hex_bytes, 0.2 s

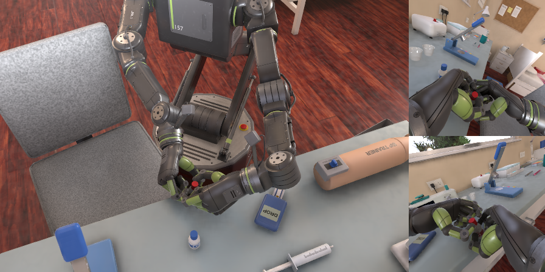R -24 705 415, 65 54 -54, -54 -17 -82, 8, tips 19 30 106, 18 62 108, 6 45 63, -10 43 56, -22 42 51. L -41 675 426, -72 49 49, 57 2 82, 13, tips 18 -27 107, 17 -67 108, 7 -43 74, -10 -40 66, -21 -39 59. Camera 720, 0 76 65, 100 1 0

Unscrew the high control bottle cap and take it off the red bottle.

800800800800800800FFF8008008008008008008008008008008008008008008008058017FC7F680A80DDED800800800800800800800800800800800800800800800
